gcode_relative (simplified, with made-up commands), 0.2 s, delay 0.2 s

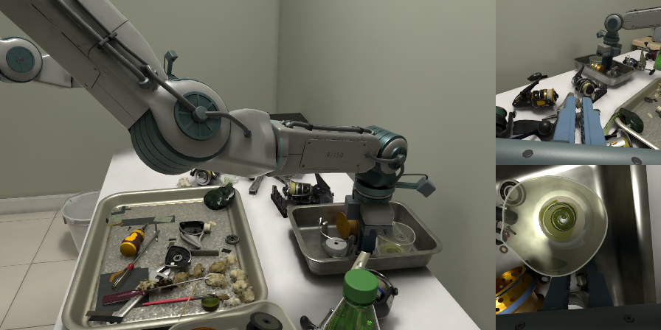R 522 -631 14, 0 0 -100, -83 -56 0, 18. L 664 -118 179, -1 -99 -17, -100 1 0, 6. Camera -113 -814 490, 73 53 -43, 58 -81 0

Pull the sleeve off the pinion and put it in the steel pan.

T1 G91 G1 X0.8 Y-0.1 Z17.9 A0.0 B0.0 C0.0 S18.3
T2 G91 G1 X0.0 Y0.0 Z0.0 A0.0 B0.0 C0.0 S0.0
